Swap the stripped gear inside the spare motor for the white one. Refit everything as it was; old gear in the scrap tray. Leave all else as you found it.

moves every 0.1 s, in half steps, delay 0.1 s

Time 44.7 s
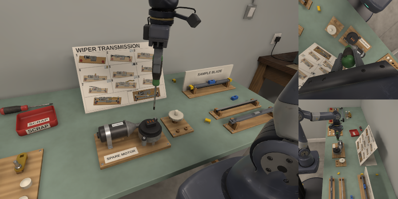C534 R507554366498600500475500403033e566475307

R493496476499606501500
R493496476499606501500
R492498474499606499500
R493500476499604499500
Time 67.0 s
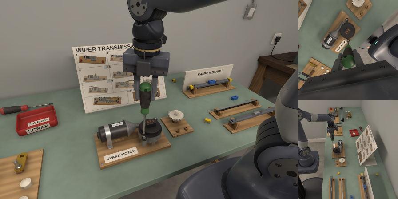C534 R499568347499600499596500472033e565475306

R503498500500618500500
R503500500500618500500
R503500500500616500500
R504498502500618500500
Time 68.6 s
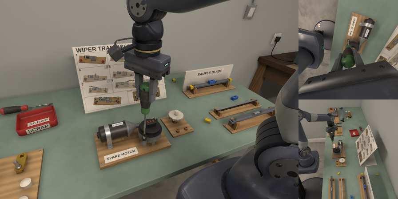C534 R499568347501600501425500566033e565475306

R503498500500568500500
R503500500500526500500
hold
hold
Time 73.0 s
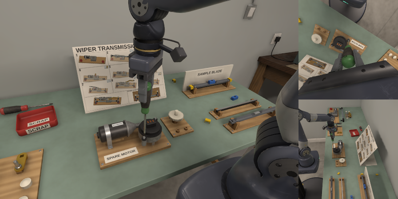C534 R499568347499600501452500412033e566475305

R503500500500616500500
R501498499500618500500
R501498499500618500500
R501498499500620500500
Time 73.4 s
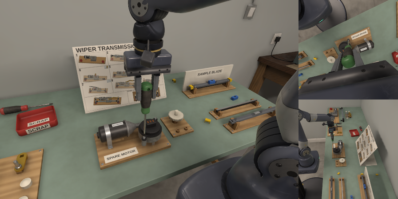C534 R499568347500600501402500482033e566475305

R501500499500620500500
R503500500500618500500
R501498501500620500500
R500498500500610500500
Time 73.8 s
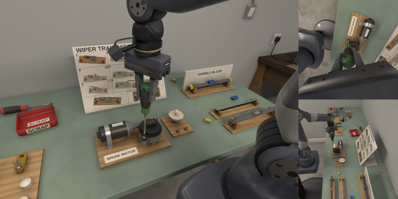C534 R500568347501600501425500567033e565475305

R501500499500568500500
hold
R503498500500504500500
hold
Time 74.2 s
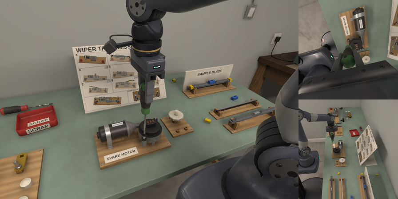C534 R499568347501600500458500591033e565475306

hold
R501508501
R501516501500492500500
R501512501500450500500
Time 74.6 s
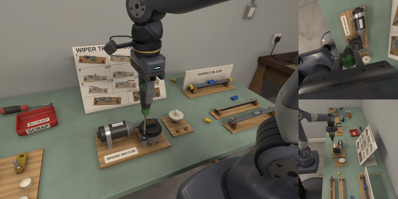C534 R499569347501600501458500591033e565475306

R503506500500406500500
R503506500500384500500
R503506500500382500500
R501506501500380500500
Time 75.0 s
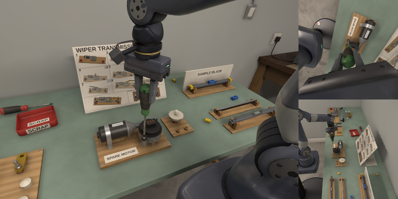C534 R499569347500600501410500543033e565475306

R501506501500382500500
R501506501500382500500
R501506501500382500500
R501506501500380500500
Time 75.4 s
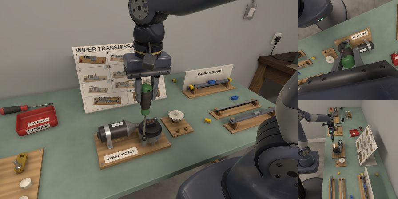C534 R499569347499600501410500457033e565475306

R501506501500380500500
R500506500500378500500
R500506500501378499500
R500506500500382500500
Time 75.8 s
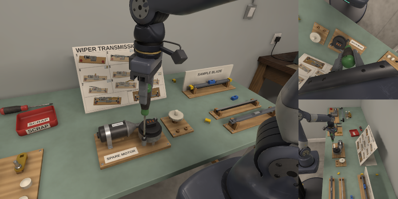C534 R499569347499600500478500402033e565475306

R501506501500382500500
R501506499500380500500
R501506499500382500500
R501506499500380500500
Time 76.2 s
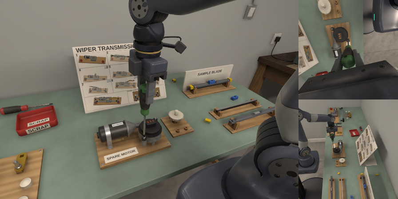C534 R499569347499600499562500421033e565475306

R501506499500388500500
R503506500500430500500
hold
R501506501
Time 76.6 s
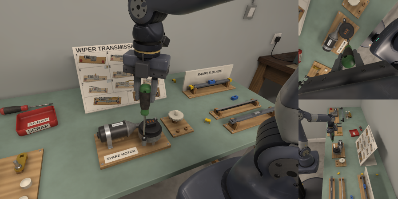C534 R499569347499600499597500474033e564475306

hold
R500504500
R503494500
R504480502
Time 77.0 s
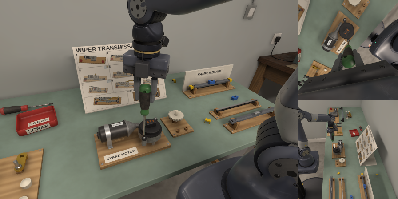C534 R499569347500600499597500474033e564475306

R513454505504504499500
R525438512510508496500
R546440525520518495500
R566448537527526491500
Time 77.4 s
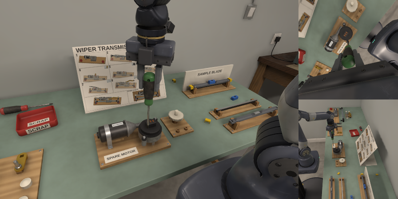C534 R503559349502600504595500470033e569475303

R571456543529528486500
R570464547530530485500
R568476554529530484500
R568486559526528484500
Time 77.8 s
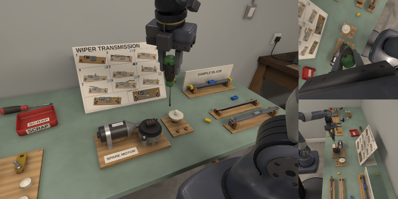C534 R518550359514596524586500449033e577475298

R569500567523526484500
R571510571522524482500
R571516574520524481500
R569518578519524482500
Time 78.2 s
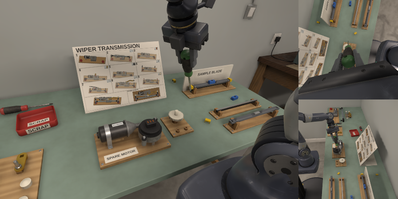C534 R533551373532588535575500433033e576475298

R569520581517522481500
R568524582517522481500
R569536586517522481500
R569550586515520481500
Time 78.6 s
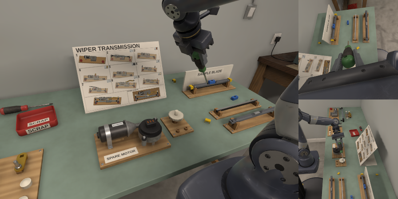C534 R548556391550578539562500421033e568475306

R567568585512518483500
R565580579509514486500
R565590576509512486500
R562594574507512487500
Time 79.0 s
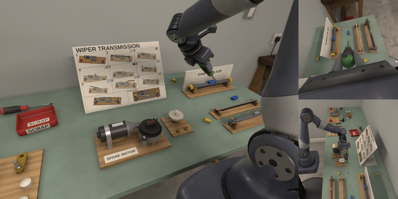C534 R562571409564567538551500414033e558479325

R561594572506512489500
R558590566506510489500
R550580558504508490500
R540568545503508492500
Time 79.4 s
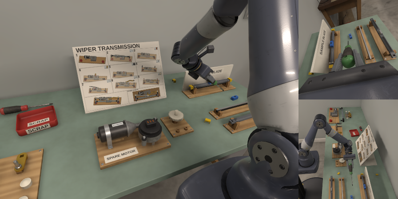C534 R575590424572560535543500410033e553490349

R524558525
R508546509
R501526499
hold
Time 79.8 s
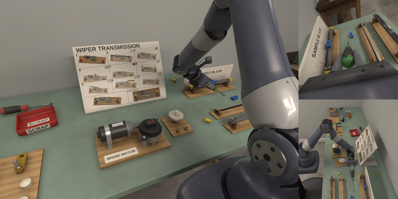C534 R579602430575557533541500409033e552500361

hold
R501498499
R501500499500500500508
R501508499
R500518497
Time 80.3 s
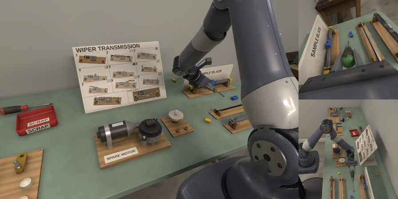C534 R579602429575558533541500409033e552500362

R492530494
R482540490
R480546488500500500508
R482546490
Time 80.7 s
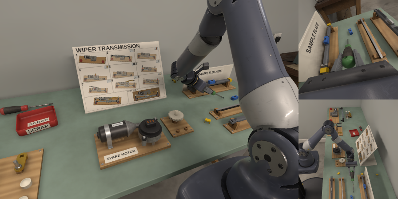C534 R577609428575557533541500409033e549504365

R485546493
R489544494500500503508
R492538494
R494532494
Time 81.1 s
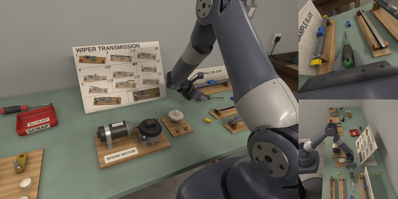C534 R574619427575557533541500409032e545511369

R497522497
R499514499
R501506499
hold
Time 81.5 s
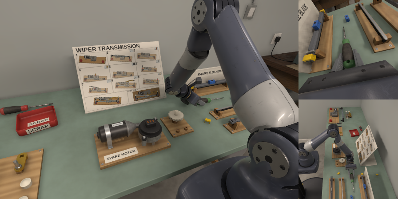C534 R572625426575557533541500409032e543515372

hold
R501498499500500500522
hold
hold
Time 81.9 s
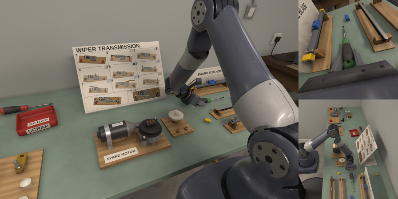C534 R572625426575558533541500409039e543515372

hold
hold
hold
R501492499
R501476499
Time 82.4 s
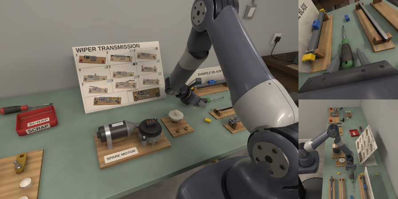C534 R572625426575558533541500409054e543515372

R499454496500502503500
R493436490497502508500
R478438474490506524488
R456458451482512545500
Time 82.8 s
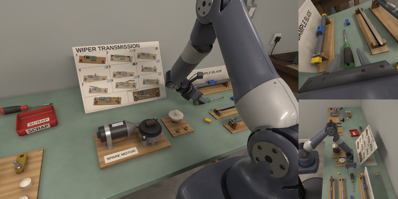C534 R572616426573560532540500408054e545507366

R439476436479520559500
R429480429479528565500
R424480426486542561500
R418480420495564555500
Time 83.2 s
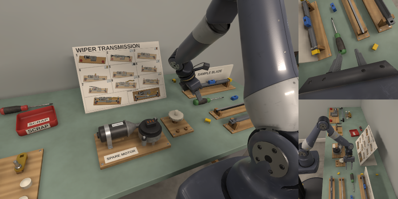C534 R559609413547587513527500404042e552493353

R416482418499584545500
R420484419502596531500
R421486420507606524500
R422486425509610519500
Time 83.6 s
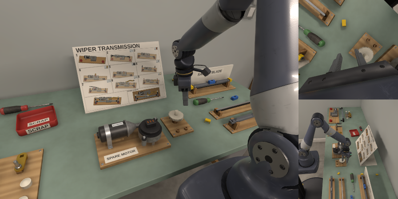C534 R542605396517598496469501405042e555486343

R429486429511608514500
R435488435510608510500
R440488441508610506500
R446486444506614503500
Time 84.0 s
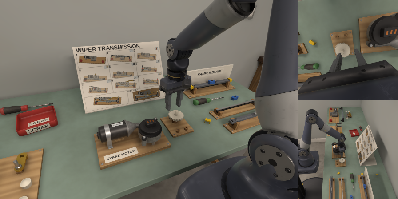C534 R526602381502600497410501457042e554482332

R453486448504610502500
R454486452501612501500
R457486455499610501500
R459484457499610501500
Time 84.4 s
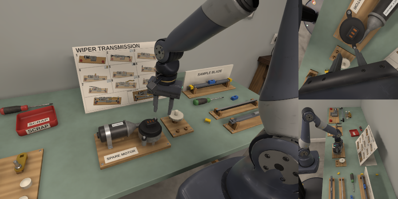C534 R514599370500600501408500539042e553479324

R465486461500592500500
R474490470500572500500
R483494483499546501500
hold
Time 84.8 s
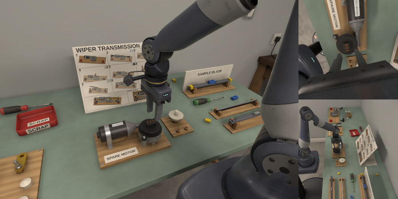C534 R506596361501600500454500589042e552479320

hold
R503500500500500500500
hold
hold
R499520499
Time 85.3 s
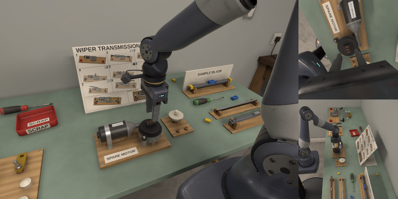C534 R505596360500600500462500593042e552479319

R499540499
R499544499
R500536500
R500520500
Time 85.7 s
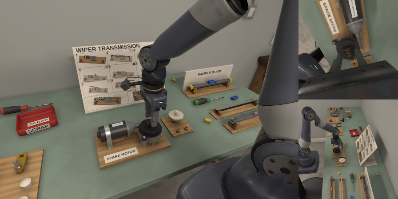C534 R505602360500600500462500593042e547480323

hold
R503498500
R503498500500500500460
R503498500500500500460
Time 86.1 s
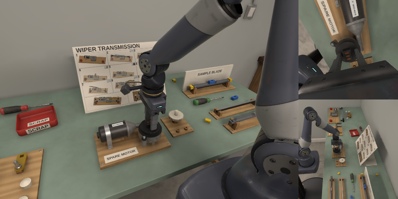C534 R505605360500600500462500593042e546481324

R501498499500500500463
hold
hold
hold
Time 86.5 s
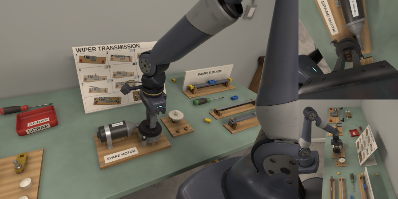C534 R505605360500600500462500593023e546481324

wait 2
R501496501
R501492501
R503490500
R501492499
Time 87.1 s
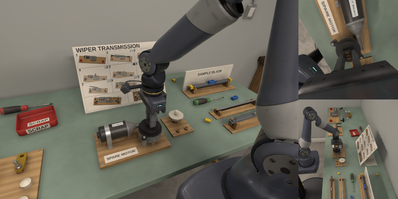C534 R505604360500600500462500593023e546481324

R501494499
R503494500
R503494500
hold
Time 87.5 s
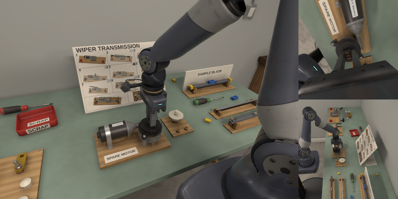C534 R505603360500600500462500593023e547481323

R500496500
hold
hold
hold
R503484500
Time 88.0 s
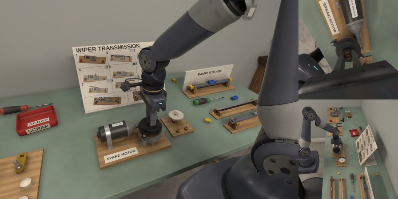C534 R505602360500600500462500593023e547480323

R501466501
R495452515
R488448534
R473464570
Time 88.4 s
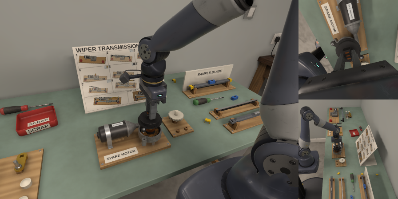C534 R504594362500600500462500593023e550479320

R458488604
R452508621
R456520614501500501500
R465554591
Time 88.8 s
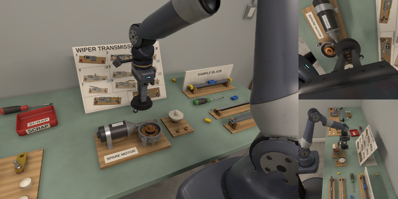C534 R495593385501600499462501593023e543484332

R476588562
R485598536
R494584520
R498562510
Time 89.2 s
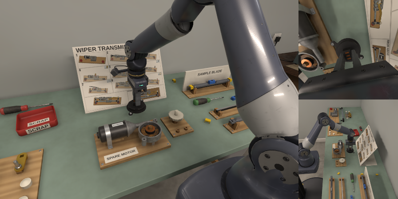C534 R490611397500600499462501593023e533496346

R500540503
R501524499
R503518497
R501508499
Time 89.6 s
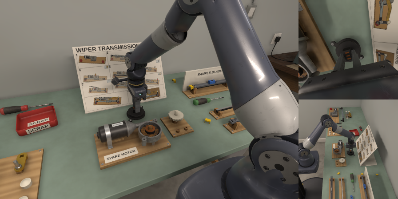C534 R489619398500600500462500593023e530502351

hold
hold
R503500500500500500510
R503500500500500500508
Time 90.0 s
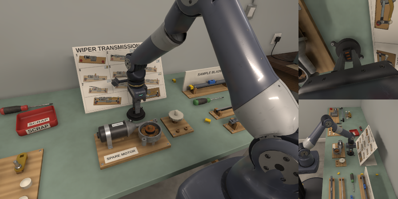C534 R489620398500600500462500593024e529502352

hold
hold
R501496499
R501480499
R501462499
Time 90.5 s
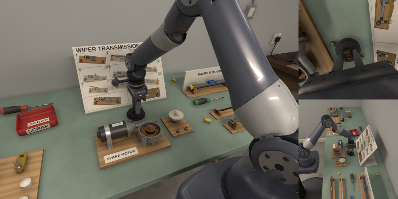C534 R489620398500600500462500593031e529503352

R503440497
R504426493500494500521
R513430471500466500500
R525446445500436500500
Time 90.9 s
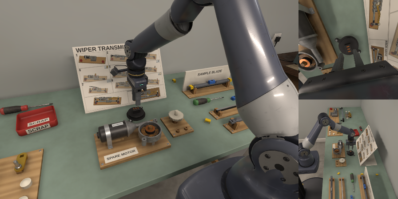C534 R489606397500600500458500591036e533497347

R534468426500414500500
R539490416500402500500
R539498410500394500500
R537498415500396500500
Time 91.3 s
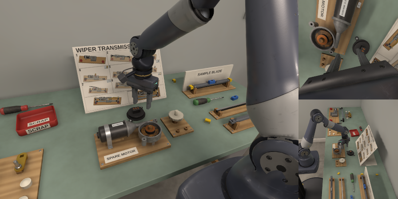C534 R497601381500600501410500544052e540487335

R536500419500402500500
R533500427499414499500
R525500445499434499500
R518500464497454500500
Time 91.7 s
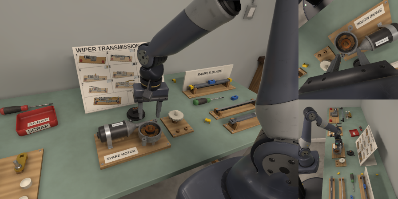C534 R504601364500600501403500476052e547481325

R509500483499478501500
R503498494500494500500
hold
hold
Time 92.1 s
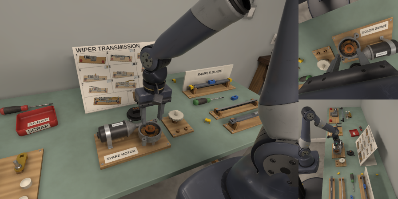C534 R505601360500600500408500462052e549480322

R500526500
R499550501
R499554501
R500542500
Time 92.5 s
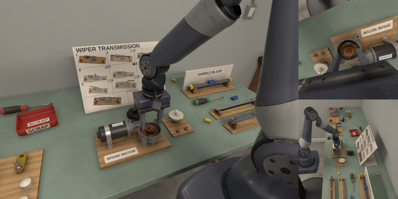C534 R505608360500600500407500462052e545482325

R501524499
R501512499499500501460
R501512499499500501460
R501506501499500501460
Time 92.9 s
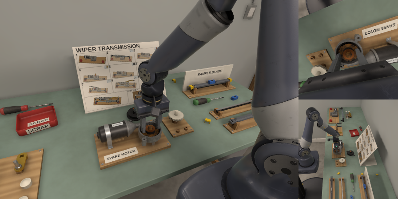C534 R505612360501600500407501462042e542484328

R503498500499500501462
hold
hold
R503490500
